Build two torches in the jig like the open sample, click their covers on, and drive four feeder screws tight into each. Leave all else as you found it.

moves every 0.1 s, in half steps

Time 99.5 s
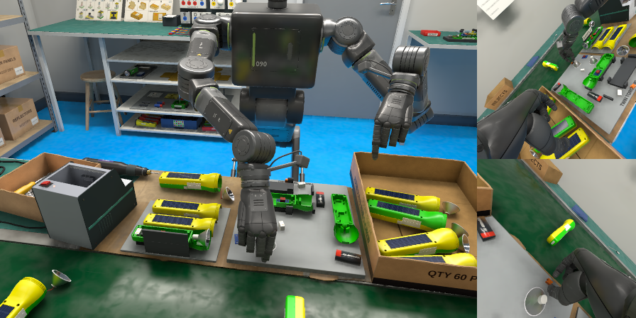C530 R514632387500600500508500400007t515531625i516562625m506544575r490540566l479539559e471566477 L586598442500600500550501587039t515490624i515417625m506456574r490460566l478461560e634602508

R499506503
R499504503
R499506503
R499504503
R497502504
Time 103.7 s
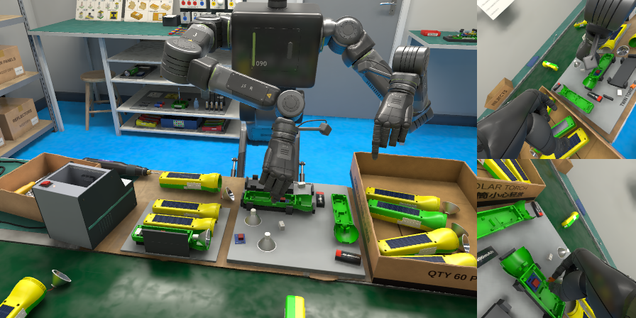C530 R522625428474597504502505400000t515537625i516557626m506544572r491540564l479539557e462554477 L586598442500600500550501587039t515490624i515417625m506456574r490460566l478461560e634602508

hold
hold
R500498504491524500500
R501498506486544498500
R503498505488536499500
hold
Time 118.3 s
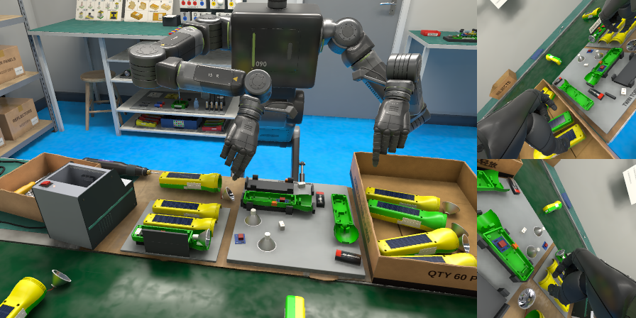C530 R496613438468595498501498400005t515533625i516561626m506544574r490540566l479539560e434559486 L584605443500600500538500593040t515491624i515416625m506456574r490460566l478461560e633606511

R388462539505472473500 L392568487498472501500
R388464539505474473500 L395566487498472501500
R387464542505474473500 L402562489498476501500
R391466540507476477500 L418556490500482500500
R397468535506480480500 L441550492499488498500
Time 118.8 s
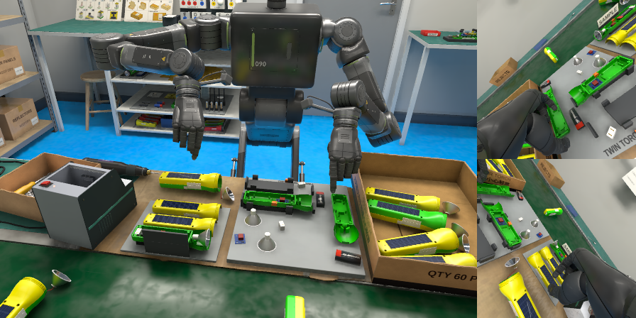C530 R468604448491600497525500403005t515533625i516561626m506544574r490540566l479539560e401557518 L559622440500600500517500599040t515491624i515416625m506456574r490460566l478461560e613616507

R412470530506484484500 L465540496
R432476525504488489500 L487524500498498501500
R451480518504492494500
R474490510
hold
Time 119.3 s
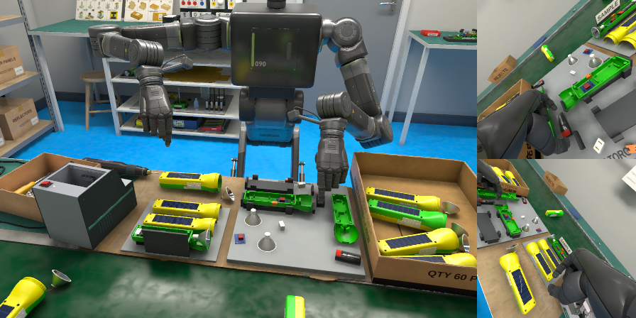C530 R452599454501600500534500406005t515533625i516561626m506544574r490540566l479539560e394554537 L554628439500600499514501599040t515491624i515416625m506456574r490460566l478461560e610618509

hold
hold
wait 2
L503498501
R504498500 L504498500
hold
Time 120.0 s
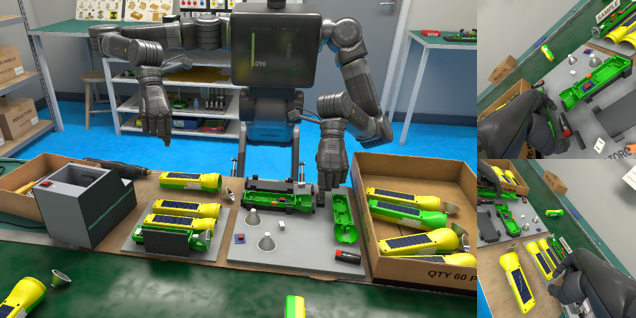C530 R452599453500600500534500406005t515533625i516561626m506544574r490540566l479539560e394554536 L554628439500600499514501599040t515491624i515416625m506456574r490460566l478461560e610618509

hold
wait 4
L503512501502500499500
L504524498
L502526499
L503518501
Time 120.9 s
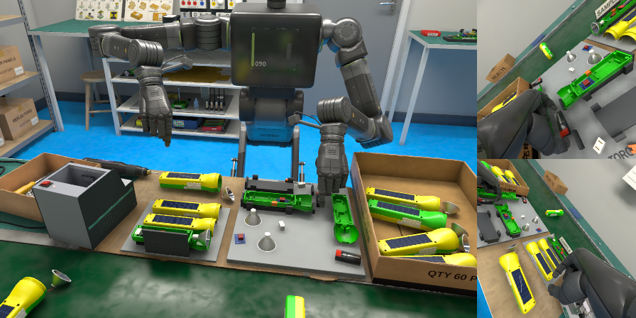C530 R452599453500600500534500406005t515533625i516561626m506544574r490540566l479539560e394554536 L554632439500600500514500599040t515491624i515416625m506456574r490460566l478461560e610619510

hold
L503502501
hold
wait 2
L501498502t500496500i500505500
L499498503
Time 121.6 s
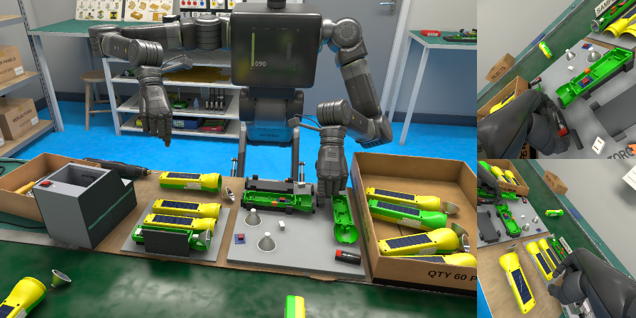C530 R452599453500600500534500406005t515533625i516561626m506544574r490540566l479539560e394554536 L555633439500600500514500599037t515489624i515418625m506456574r490460566l478461560e610619511

Lt500496500i500505500
Lt500496500i500505500
Li500505500
Lt500501500i500501500
Lt501496500i501504500r500500499
Lt501491499i501508499m500500497r500500497l501499498
Lt501488499i501511499
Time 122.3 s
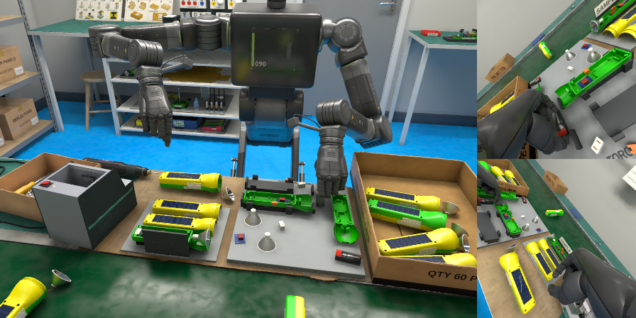C530 R452599453500600500534500406005t515533625i516561626m506544574r490540566l479539560e394554536 L554633439500600500514500599031t515486625i515423625m506456573r490460565l479461559e610619511

Lm500500497r500500497l501499497
Lt500487498i501513498m500500497r500500497
Lm500500497r500500497l500500498
Lm500500497r500500497l500500498
Lm500500497r500500497l500500498
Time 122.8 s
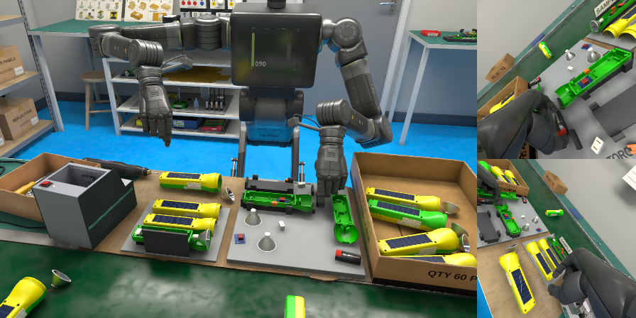C530 R452599453500600500534500406005t515533625i516561626m506544574r490540566l479539560e394554536 L554633439500600500514500599030t515485624i515423625m506456568r490460561l479460555e610619511

hold
L503496501t501488499m500500497r500499497l500499498
L503476501
L498450501500504500500
L484420499500532500500t501487498i501512498m500499498r500499499l500499498
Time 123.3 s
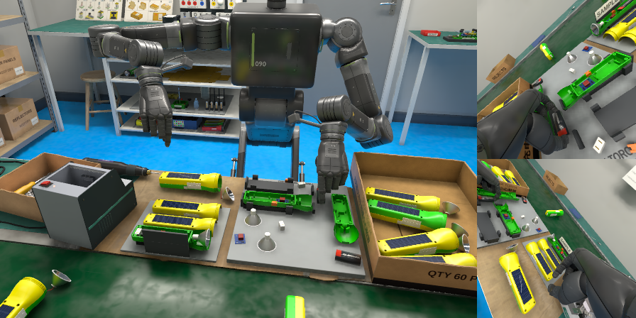C530 R452599453500600500534500406005t515533625i516561626m506544574r490540566l479539560e394554536 L554629439500600500515500599031t515486624i515424625m506456564r490459557l478459552e610618509

L465406496500564500500
L444422493500584500500
L425450491501594502500r499499499
L414476492501598502500
L413488492499598503500
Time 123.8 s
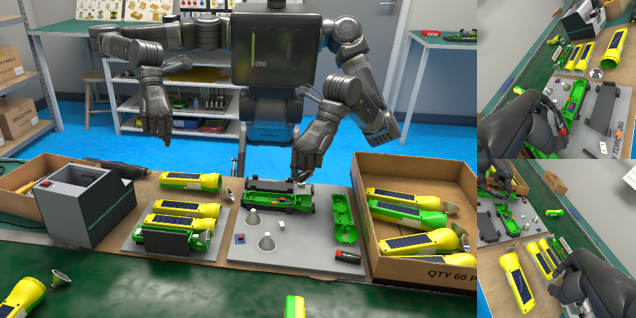C530 R452599453500600500534500406005t515533625i516561626m506544574r490540566l479539560e394554536 L539613437501600500575499566031t515485624i515424625m506455563r490458556l478458551e607608493

L411498493499596503500
L410508491499594503500e428464450
L414526492499586503500
L427544495499572503500
L459552497499544503500
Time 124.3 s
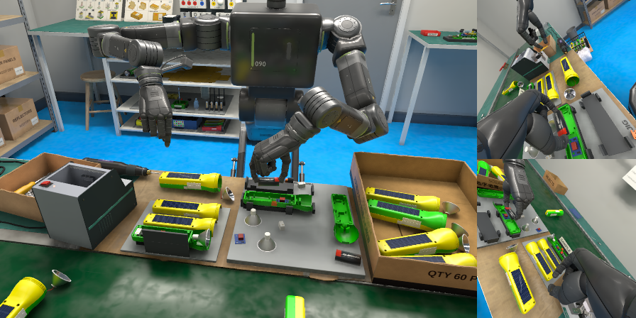C530 R452599453500600500534500406005t515533625i516561626m506544574r490540566l479539560e394554536 L517618435500600500600500495031t515485624i515424625m506455563r490458556l478458551e590599482

L487548500498518501500
L503528501498504501500
L504510503
hold
L501498502
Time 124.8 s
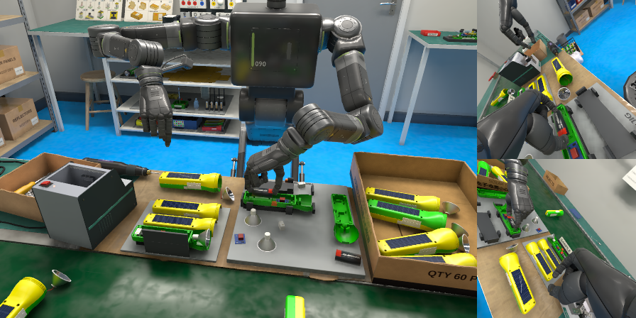C530 R452599453500600500534500406005t515533625i516561626m506544574r490540566l479539560e394554536 L515625435499600499599501487031t515485624i515424625m506455563r490458556l478458551e588600482

hold
hold
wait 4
L500502500502500499500
L499506498504502498500
L500508500
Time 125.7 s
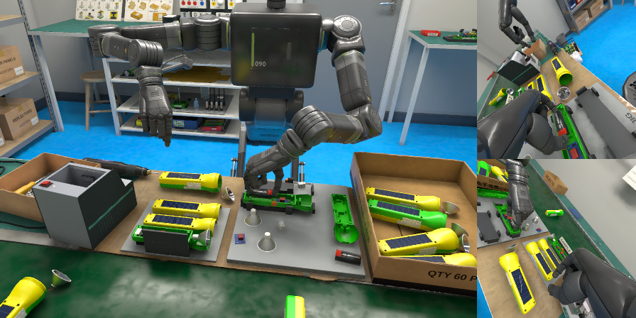C530 R452599453500600500534500406005t515533625i516561626m506544574r490540566l479539560e394554536 L515626434500600501599500486031t515485624i515424625m506455563r490458556l478458551e588600482

L501508502
L503508501
L503508501
L503508501
L501506502
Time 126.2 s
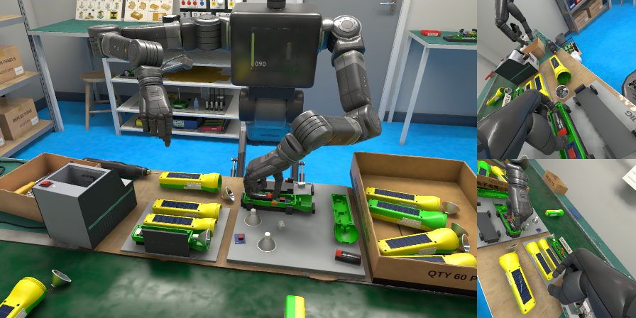C530 R452599453500600500534500406005t515533625i516561626m506544574r490540566l479539560e394554536 L515628434500600501599500486031t515485624i515424625m506455563r490458556l478458551e587600482

L501502502
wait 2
Lt500494499i501506499
Lt500501500i500501500
L503498501i500499500
Lt500501500i500498500
Lt500502500i500498500
Lt500503500i500497500
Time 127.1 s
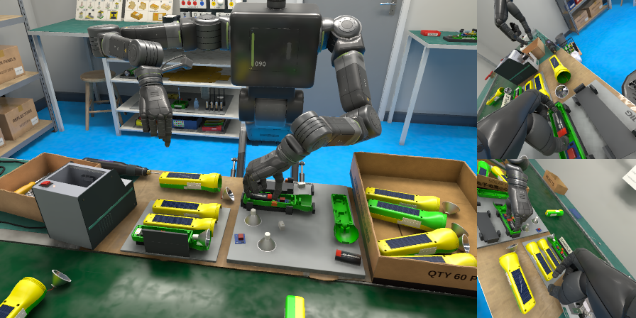C530 R452599453500600501534500406005t515533625i516561626m506544574r490540566l479539560e394554536 L515629434500600501599500486036t515489624i515420625m506455563r490458556l478458551e587601483

Lt500502500i500498500
Lt501500500i500498500m500501504r500502502l500501501
L501494502t500499500m500501505r500503503
L501488502i500498500m500501505l500501501
L501480502r500500502l501500501
L501472502m500500502r500500502l501500501
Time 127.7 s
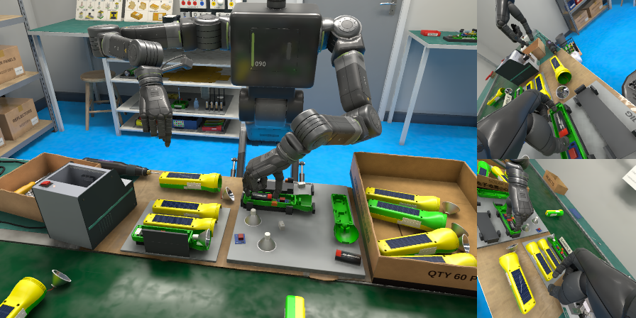C530 R452599453500600500534500406005t515533625i516561626m506544574r490540566l479539560e394554536 L515627434500600501599500486036t515489624i515418625m506456568r490460559l478459552e587600482

L503476501m500500503r500499504l501501505
L503486501m500500504r500500504l500501504
Lm500500504r500500504
Ll500500502
Lm500500502r500500502
Lr500500502l501500502
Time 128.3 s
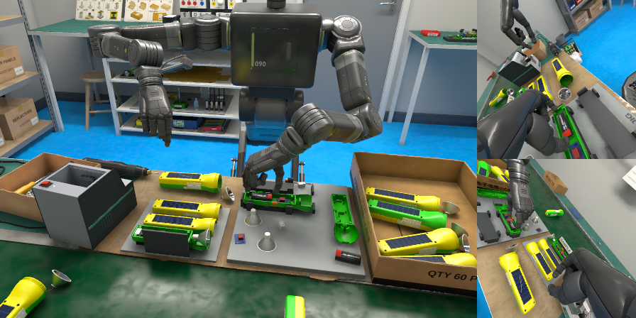C530 R452599453500600500534500406005t515533625i516561626m506544574r490540566l479539560e394554536 L515624434500600501599500486036t515489624i515418625m506457574r490460565l478460558e587599481

hold
hold
Ll500500501
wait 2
Lt500495500i500505500
hold
Lt500495500i500505500
Lt500496500i500505500
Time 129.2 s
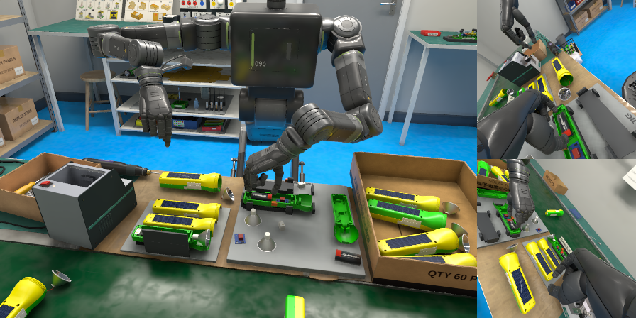C530 R452599453500600500534500406005t515533625i516561626m506544574r490540566l479539560e394554536 L515624434500600501599500486030t515484624i515423625m506457574r490460566l478460559e587599481

Lt500497500i500505500
Lt500497500i500505500
Lt500496500i500505500
Li500505500
Lt500496500i500505500
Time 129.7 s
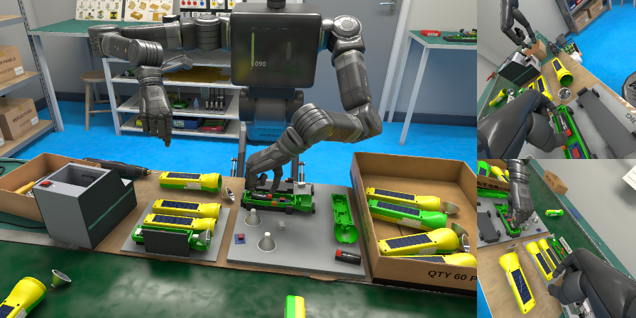C530 R452599453500600500534500406005t515533625i516561626m506544574r490540566l479539560e394554536 L515624434500600501599500486021t515479624i515430625m506457574r490460566l478460559e587599481

Lt500496500i500505500
Lt500496500i500505500
Lt500496500i500506500
Lt500496500i501506500
Lt500496500i501506500
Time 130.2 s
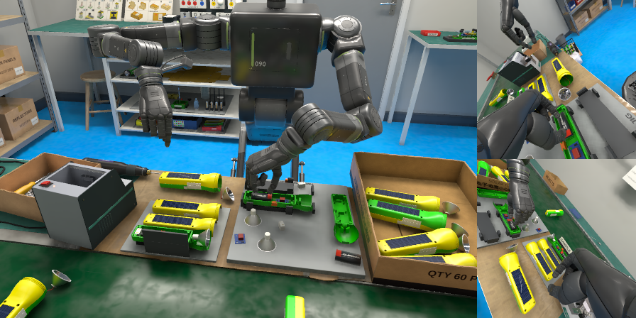C530 R452599453500600500534500406005t515533625i516561626m506544574r490540566l479539560e394554536 L515624434500600501599500486011t515473624i515438626m506457574r490460566l478460559e587599481

Lt500496500i501506500
Lt500496500i500506500
Lt500496500i501506500
Lt500495500i501506500
Lt500495500
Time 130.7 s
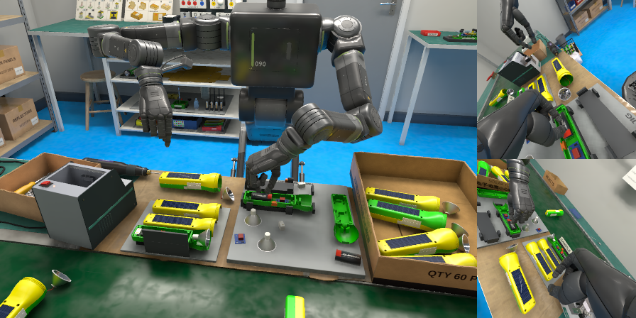C530 R452599453500600500534500406005t515533625i516561626m506544574r490540566l479539560e394554536 L515624434500600501599500486001t515467624i517447626m506457574r490460566l478460559e587599481

Lt500495500
Lt500495500
Lt500495500
Lt500494500
Lt500496500i499500500
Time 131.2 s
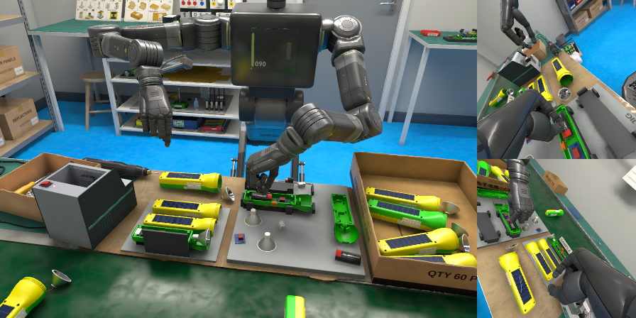C530 R452599453500600500534500406005t515533625i516561626m506544574r490540566l479539560e394554536 L515624434500600501599500486000t515462625i517450625m506457574r490460566l478460559e587599481

Lt500496498i500504499m500500499r500500499l501500499
L503498501498500501500t500496498m500500498r500499498
Lt501495498i501505498m500500497r500500497l500500498
Lm500500497r500500497l500500498
Lm500500497r500500497l500500498
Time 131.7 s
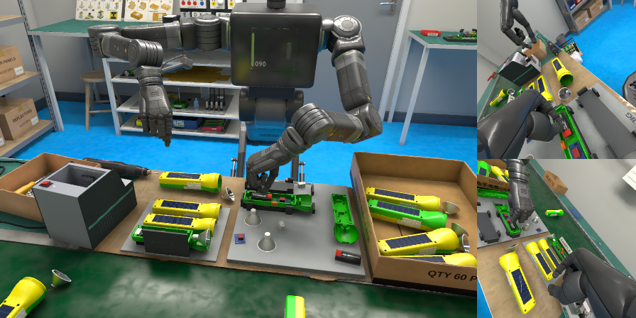C530 R452599453500600500534500406005t515533625i516561626m506544574r490540566l479539560e394554536 L515624434500600500599500486000t515461624i517450625m506456571r490460563l479460557e588599481

Lm500500497r500499498l500500498
hold
L502500504t500496499r500499499
hold
Li501504499
hold
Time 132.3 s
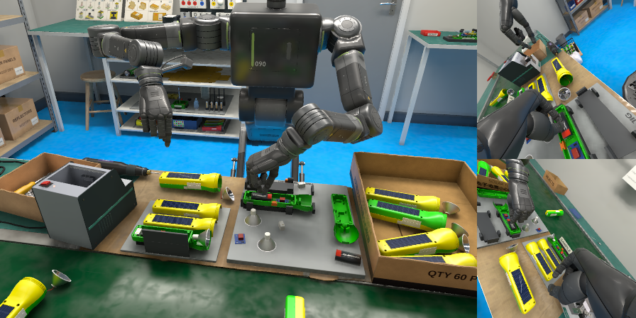C530 R452599453500600500534500406005t515533625i516561626m506544574r490540566l479539560e394554536 L515624434500600500599500486000t515461624i517449625m506456568r490459561l478460555e588599482

hold
L503500501t500497498
L503504501
L503506501
hold
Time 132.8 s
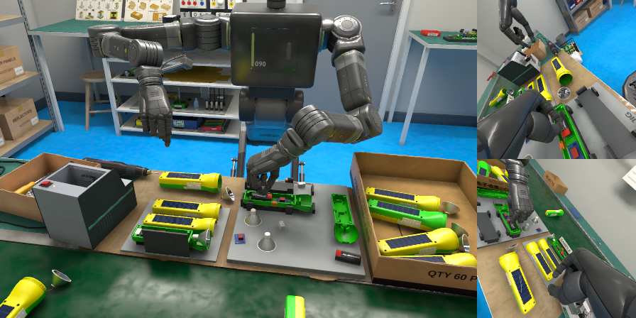C530 R452599453500600500534500406005t515533625i516561626m506544574r490540566l479539560e394554536 L515625434500600500599500486000t515461624i517450625m506456568r490459561l478460555e588600482

Li500503499
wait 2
L501500502
L501506502
L501512502
L503514501t501492498i501508497
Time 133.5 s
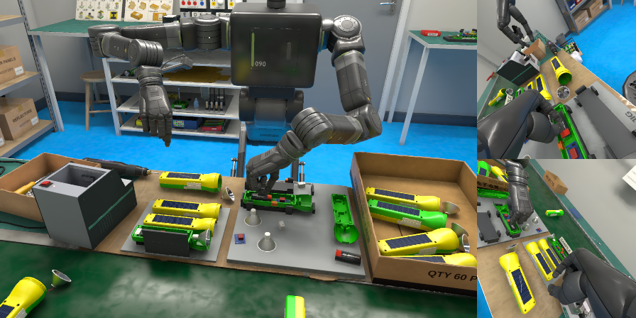C530 R452599453500600500534500406005t515533625i516561626m506544574r490540566l479539560e394554536 L515627434500600500599500486000t515461624i517450625m506456568r490459561l478460555e588600482

L503514501t502481493i503518492
R503498501 L503514501t504472487i506527485m500499498r500499498l501499498
Lm500500497r500499497
L501514502t504473488i505526486m500500497l501499498
L501514502m500500497r500499497l500499498
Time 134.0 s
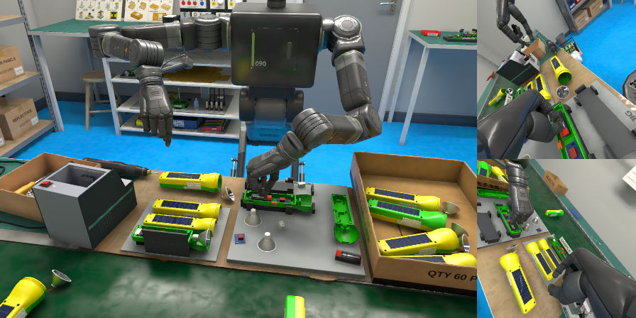C530 R453599454500600500534500406005t515533625i516561626m506544574r490540566l479539560e394554536 L515627434500600500599500486000t514460624i517452625m506456565r490458558l479459553e588600482

hold
Lm500499498l500499498
L502498499
L502496499
L501492502
L502480504
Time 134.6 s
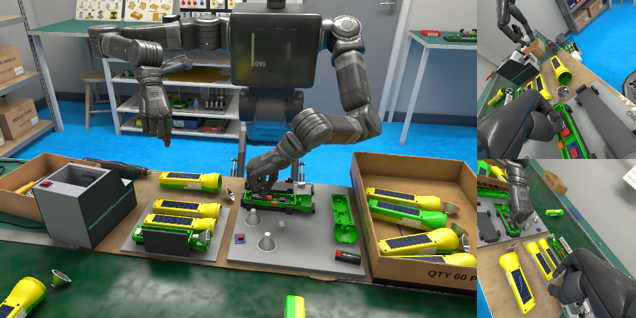C530 R452599453500600501534500406005t515533625i516561626m506544574r490540566l479539560e394554536 L515627434500600500599500486000t513459623i517451625m506455563r490457556l478458551e587600482

L502468504
L503474501
L501488502
hold
hold
hold
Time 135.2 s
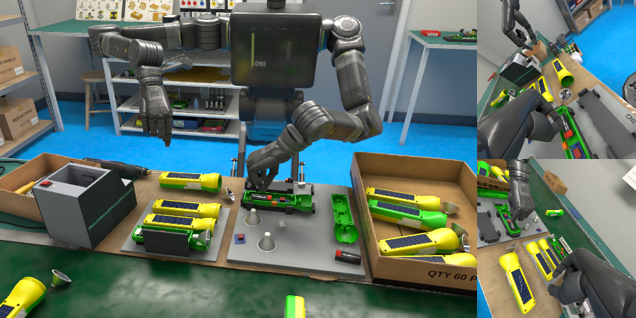C530 R452599453500600500534500406005t515533625i516561626m506544574r490540566l479539560e394554536 L515623434500600500599500486000t512459623i517451625m506455563r490457556l478458551e587599481

Lt505478490i505522488m500499499r499499498l500500499
Lt504486494i503514493m500499497l499499498
L503498501t503495498i502505498r500499498
Lt502500499i501501500m500501500r500499500l500500501
Li501501500m500501504r500501502l501502503
Lm500501505r500502504l501502504
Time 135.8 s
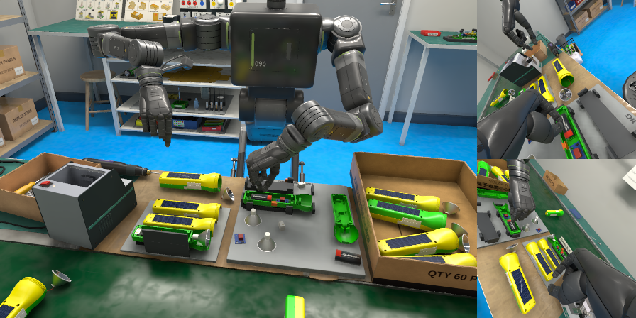C530 R453599453500600500534500406005t515533625i516561626m506544574r490540566l479539560e394554536 L515622434500600500599500486000t514461623i518449626m506455562r490456555l478458550e588599481

Lm500501505r500502504
L508496507500492500500t501499500i501500500l501501502
L518494514500480500500t501504500i500493501m500501505r500501504l501502503
L533496522498458501500t500509500i498486501m500500506r500501505l500501503
L543502531498434501500t500510500i497483501m500500506r500500504
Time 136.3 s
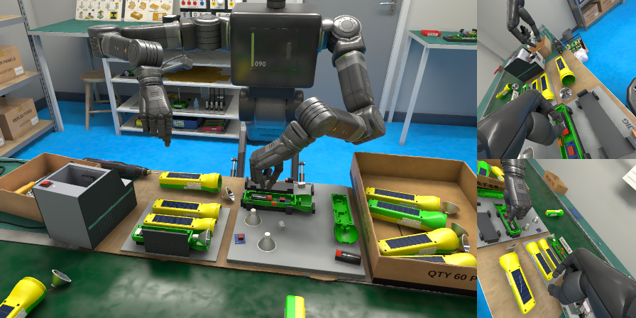C530 R452599453500600501534500406005t515533625i516561626m506544574r490540566l479539560e394554536 L518622436500600500600500500000t514465623i518445627m506457570r490459562l478461555e592602484

L547504535500418500500i498489499m500500504r500500503l500500502
L545504534500414500500t501503500r500500502
L540502530500412500500t501500501l501500502e523546558
L538502529500412500500i499500500r500501501
L535502528501412502500i499500500l501500502
